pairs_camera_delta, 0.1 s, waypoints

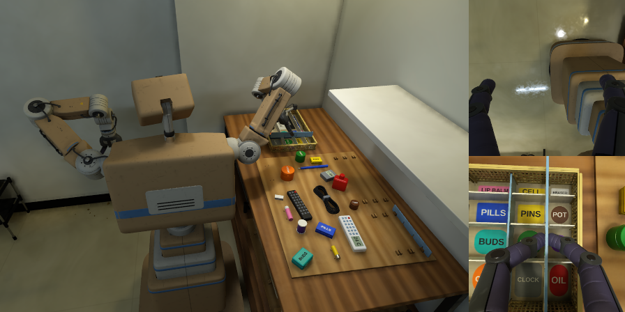R 286 -114 1492, 51 65 56, 11 59 -80, 0, tips 0 -7 145, 0 5 146. L -542 23 1383, -1 80 60, 98 -10 15, 126, tips 0 75 146, 0 -74 147. Base. Camera 882, 1 -80 -60

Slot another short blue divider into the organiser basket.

R: position x=+2 y=+5 z=+2 rotation rx=-0.7 ry=+0.6 rz=+0.3 grip=+1 thumb thumb_x=+0 thumb_y=+21 thumb_z=-12 index index_x=+0 index_y=-32 index_z=-22 | L: position x=+0 y=+0 z=+1 | base forward=+1 left=+0 turn_left=+0.0
